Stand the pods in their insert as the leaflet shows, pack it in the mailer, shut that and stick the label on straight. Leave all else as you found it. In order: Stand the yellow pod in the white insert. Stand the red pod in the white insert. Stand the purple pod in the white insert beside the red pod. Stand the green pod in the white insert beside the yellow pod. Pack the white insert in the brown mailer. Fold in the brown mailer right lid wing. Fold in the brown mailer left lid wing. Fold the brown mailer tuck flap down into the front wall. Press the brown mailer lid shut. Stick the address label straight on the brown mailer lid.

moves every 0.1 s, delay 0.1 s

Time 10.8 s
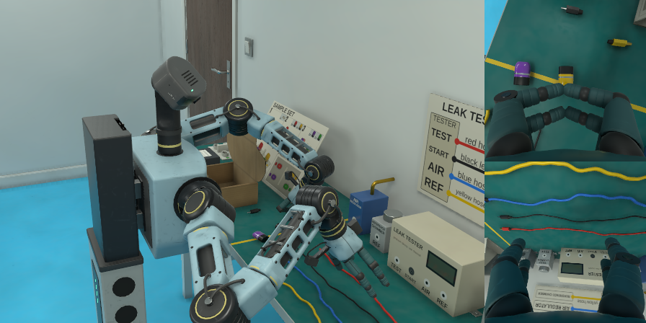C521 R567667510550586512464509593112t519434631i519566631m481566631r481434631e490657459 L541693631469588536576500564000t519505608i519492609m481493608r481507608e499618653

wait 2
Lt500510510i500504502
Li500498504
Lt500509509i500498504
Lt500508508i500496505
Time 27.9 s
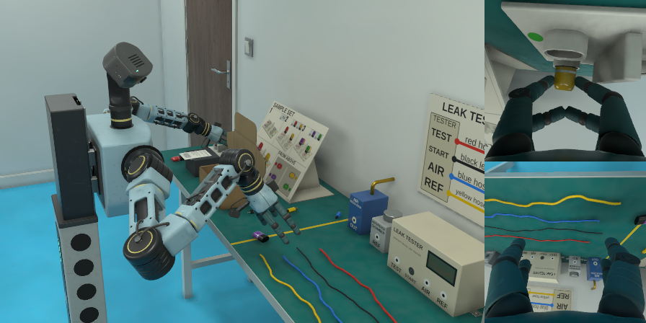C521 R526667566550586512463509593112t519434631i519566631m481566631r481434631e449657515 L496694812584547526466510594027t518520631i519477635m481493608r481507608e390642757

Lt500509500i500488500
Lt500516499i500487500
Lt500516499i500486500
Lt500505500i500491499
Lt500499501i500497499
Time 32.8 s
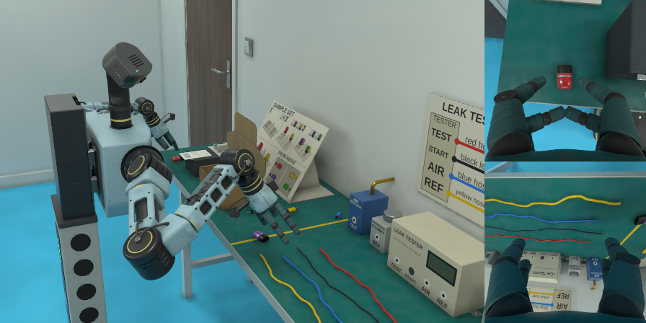C521 R526667566550586512463509593112t519434631i519566631m481566631r481434631e449657515 L428693790542588521546500411046t518526632i519464632m481493608r481507608e343641734

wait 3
L500500500
hold
hold
L500508499
L500516499
L501523499500499500500
L501525499
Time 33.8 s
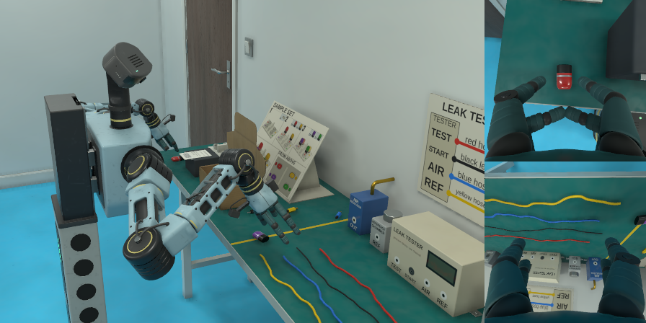C521 R526667566550586512463509593112t519434631i519566631m481566631r481434631e449657515 L428696790542588521546500411046t518526632i519464632m481493608r481507608e343641734

L500524499e502502502
L500522498e502502502
L500517499e501504501
L500513499e502501502
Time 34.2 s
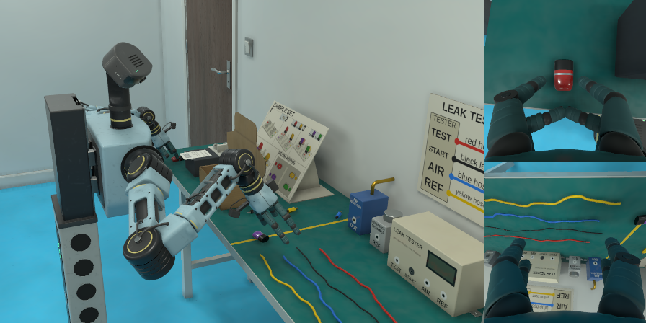C521 R526667566550586512463509593112t519434631i519566631m481566631r481434631e449657515 L428704790541588522547500412046t518526632i519464632m481493608r481507608e344641735

hold
L499504500
hold
hold
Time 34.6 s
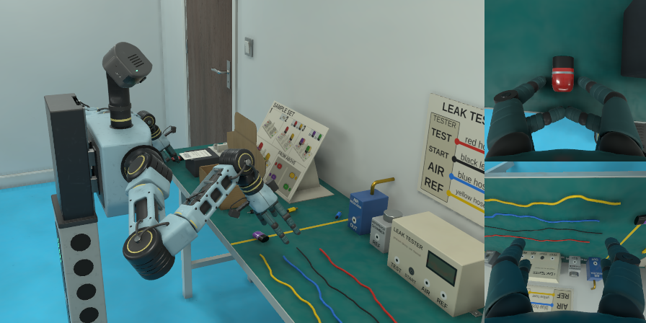C521 R526667566550586512463509593112t519434631i519566631m481566631r481434631e449657515 L428707790541588522547500412046t518526632i519464632m481493608r481507608e344641735

hold
Lt500498499i500512500
Lt500494498i500510501
Lt500491498i500509501
Lt500496499i500509501
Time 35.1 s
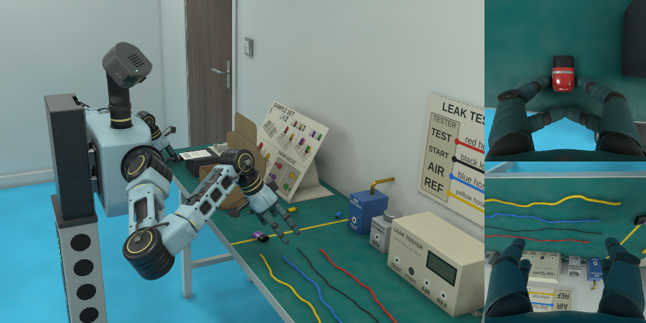C521 R526667566550586512463509593112t519434631i519566631m481566631r481434631e449657515 L428707790541588522547500412034t518522631i519472632m481493608r481507608e344641735

L500500499t500500501i500509501
Lt500503501i500509500
Lt500503501i500510499
Lt501502500
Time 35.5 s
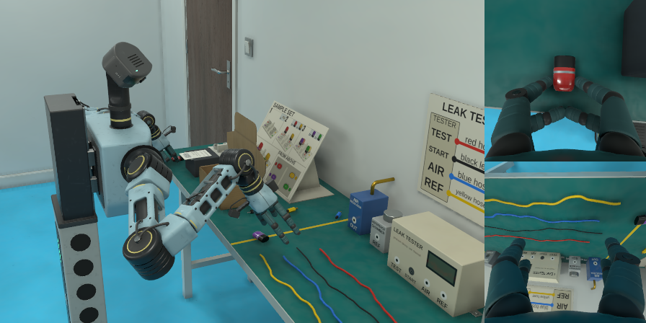C521 R526667566550586512463509593112t519434631i519566631m481566631r481434631e449657515 L428707790541588522547500412029t518522632i519477634m481493608r481507608e344641735

hold
Lt501497499
Lt500494498
Lt499492498
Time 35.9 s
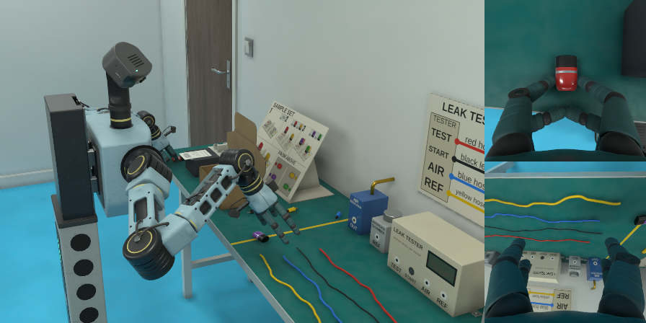C521 R526667566550586512463509593112t519434631i519566631m481566631r481434631e449657515 L428707790541588522547500412028t519524631i519479633m481493608r481507608e344641735

Lt498491498
Lt498490498
L501495501499499500500
L502484503498497499500t500491499
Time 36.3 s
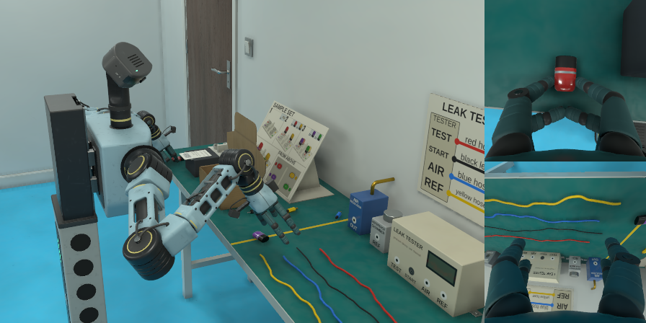C521 R526667566550586512463509593112t519434631i519566631m481566631r481434631e449657515 L428707789541588522547500412027t517520631i519477634m481493608r481507608e344641735

L509472509494491495500t502494499
L519462518488482489500t503496499
L529462526482474484500t503499499
L536466531478468481500e525503523
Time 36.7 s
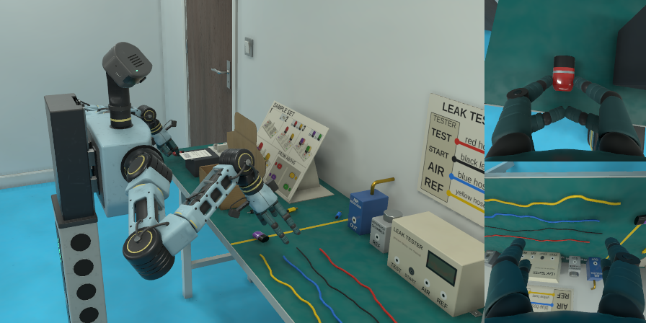C521 R526667566551586512463509593112t519434631i519566631m481566631r481434631e449657515 L432698793545587520557489419027t519519631i519475634m481493608r481507608e347641738

L538473533476466480500e530502525
L537479533474464480500e530502523
L536482532474464481500e530498521
L535485530473465481500
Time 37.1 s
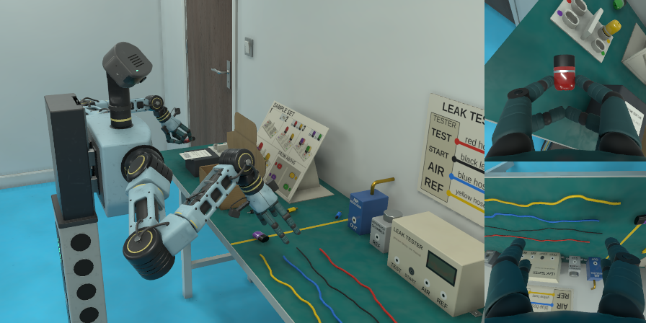C521 R526667566550586512463509593112t519434631i519566631m481566631r481434631e449657515 L445689804557581515577455455027t521521631i519477634m481493608r481507608e357641746

L534487528473465481500
L532489527472466481500
L530491526471466481500
L529491525471466481500
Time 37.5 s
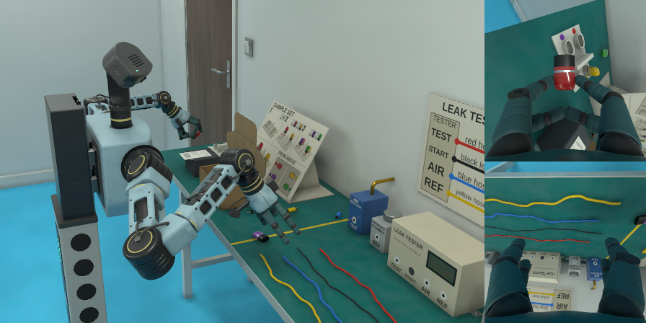C521 R526667566550586512463509593112t519434631i519566631m481566631r481434631e449657515 L457684813567573514573432505027t521521631i519477634m481493608r481507608e367639752

L527492523470467481500
L526493522470468481500
L525495521469469480500
L524496520469469479500
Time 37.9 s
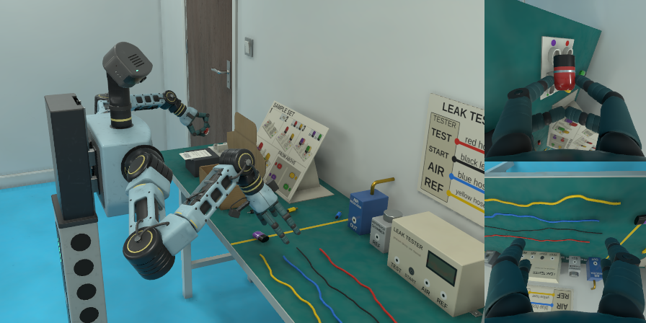C521 R526667566550586512463509593112t519434631i519566631m481566631r481434631e449657515 L467682821576563517547429553027t521521631i519477634m481493608r481507608e376638755

L523497519468470479500
L522499517468471478500
L521501516467472478500
L520505515467473477500
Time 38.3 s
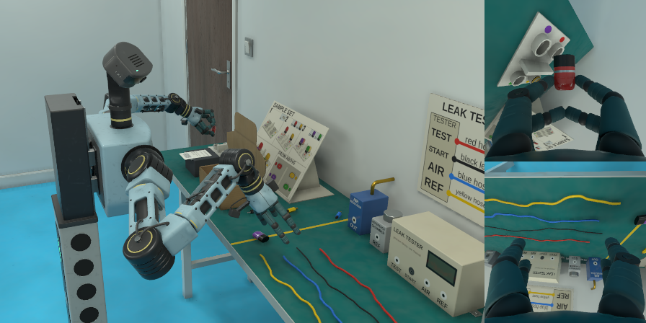C521 R526667566550586512463509593112t519434631i519566631m481566631r481434631e449657515 L475680828583551522507450586027t521521631i519477634m481493608r481507608e384638756

L519508513468476478500
L517513511471479479500
L514516508478484484500
L510518506486489489500
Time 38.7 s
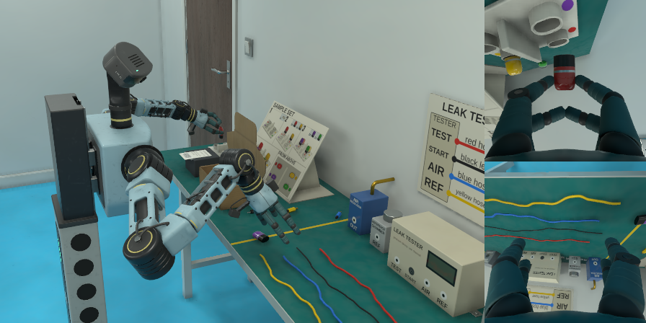C521 R526667566550586512463509593112t519434631i519566631m481566631r481434631e449657515 L482683832588539529474487596027t521521631i519477634m481493608r481507608e391642757

L506515503
hold
L501503500
hold
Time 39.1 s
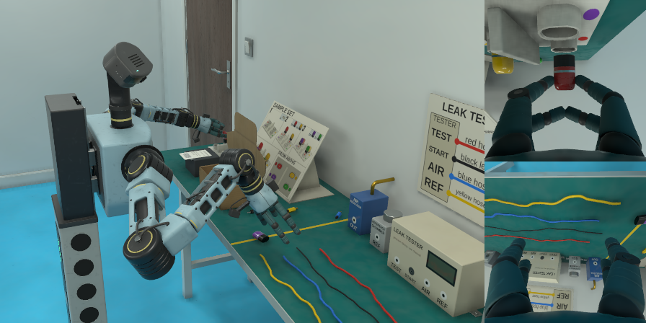C521 R526667566550586512463509593112t519434631i519566631m481566631r481434631e449657515 L485687834588536531467498594027t521521631i519477634m481493608r481507608e394644757

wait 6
L499498499
hold
hold
hold
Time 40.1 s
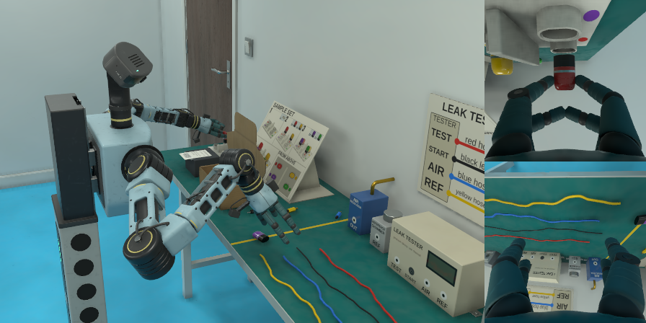C521 R526667566550586512463509593112t519434631i519566631m481566631r481434631e449657515 L485687834588536532467497594027t521521631i519477634m481493608r481507608e394644757

hold
L501499499499500502500
L503500499498500504500
L505500500498500507500
L505501500498500508500
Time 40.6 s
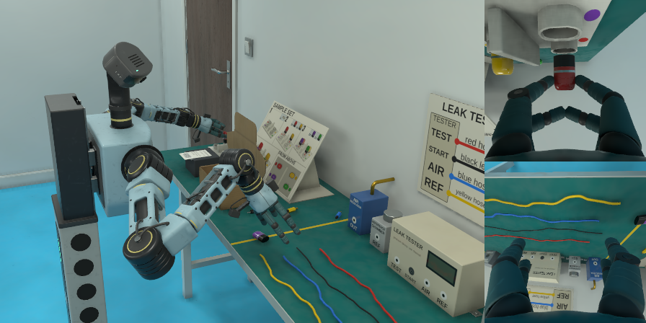C521 R526667566550586512463509593112t519434631i519566631m481566631r481434631e449657515 L485688834587539531467497594027t521521631i519477634m481493608r481507608e395644757

L504501500499500507500
L502503500
L501504500499500502500
L500506500
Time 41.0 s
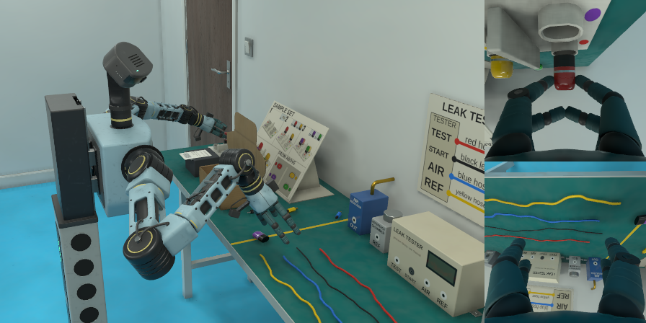C521 R526667566550586512463509593112t519434631i519566631m481566631r481434631e449657515 L487689834584545530468497595027t521521631i519477634m481493608r481507608e398643757

L499506500
L500506499
L499506499
L499506499
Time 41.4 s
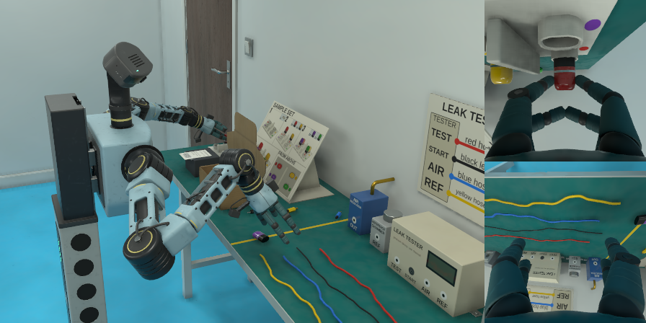C521 R526667566550586512463509593112t519434631i519566631m481566631r481434631e449657515 L487691834584546530468497595027t521521631i519477634m481493608r481507608e400644757

L499506499
L499506499
hold
hold
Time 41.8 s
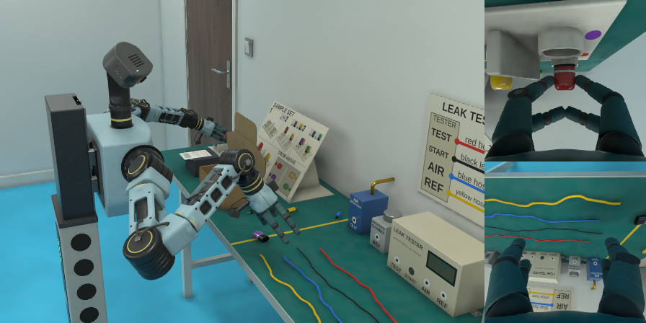C521 R526667566550586512463509593112t519434631i519566631m481566631r481434631e449657515 L487693834584546530468497595027t521521631i519477634m481493608r481507608e400645757

hold
hold
hold
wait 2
Lt500517500i500490500
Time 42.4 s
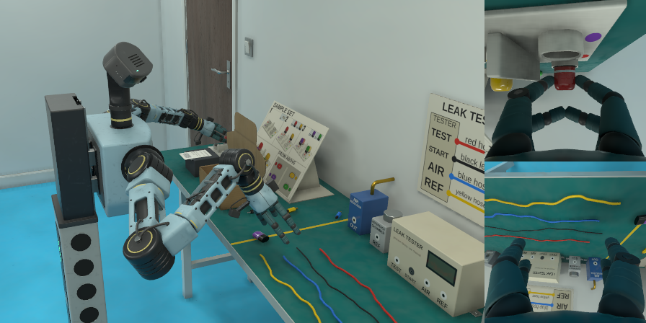C521 R526667566550586512463509593112t519434631i519566631m481566631r481434631e449657515 L487693834584546530468497595027t521521631i519477634m481493608r481507608e400645757

Lt500517499i500489500
Lt500517499i500489500
Lt499505499i500496498
Lt498498500i500501498
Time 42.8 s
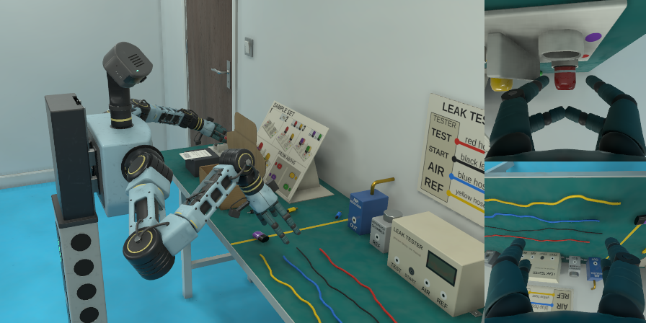C521 R526667566550586512463509593112t519434631i519566631m481566631r481434631e449657515 L487693834584546530468497595055t521539630i519467634m481493608r481507608e400645757

Lt498495501
Lt499495501i500502499
Li500501499
hold
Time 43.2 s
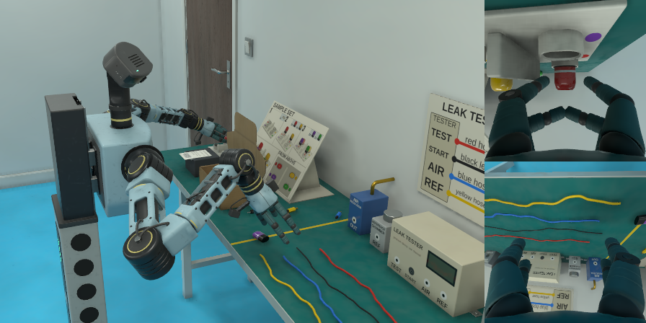C521 R526667566550586512463509593112t519434631i519566631m481566631r481434631e449657515 L487693834584546530468497595047t519533631i519470632m481493608r481507608e400645757

hold
L497494498
L494488495501501501500
L488479489505505505500
L483472483510511509500
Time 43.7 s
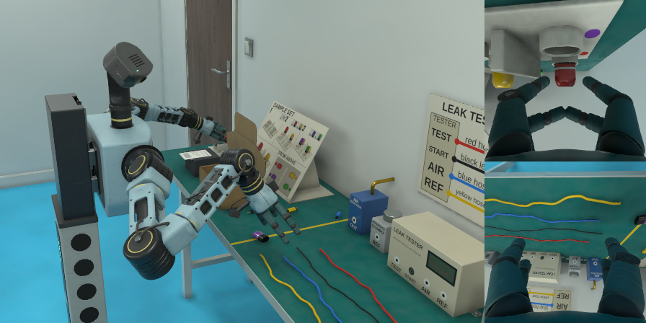C521 R526667566550586512463509593112t519434631i519566631m481566631r481434631e449657515 L485691833583547530469495595047t519533631i519470631m481493608r481507608e396642757

L479469476515517513500
L478470470518522515500
L480472463520525517500
L481473457521528518500
